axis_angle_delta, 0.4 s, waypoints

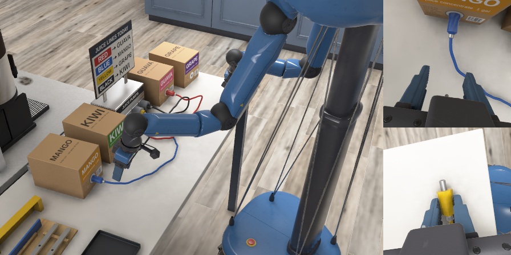R 407 -120 16, 7 -32 -95, -97 -23 0, 23. L 343 678 115, 28 10 -96, 32 -95 0, 56. Base. Camera -500 1380 1133, 49 -62 -61, -78 -63 2

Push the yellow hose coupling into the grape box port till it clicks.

right position: -0.1 0.0 0.5; rotation: -0.95 0.24 0.21 0.1; gripper: 0.0
left position: 0.0 0.0 0.0; rotation: -0.82 -0.01 0.58 0.3
base: 0.0 0.0 -0.1
